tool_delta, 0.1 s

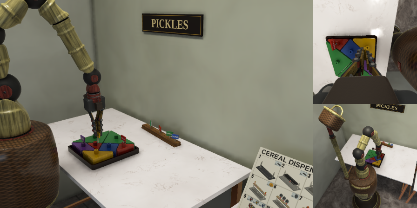R -298 588 1373, 1 100 1, -75 1 -66, 5. Base. Camera 757, 0 31 95, 100 1 0

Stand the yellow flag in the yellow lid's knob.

R502511517499501502495 B500500500
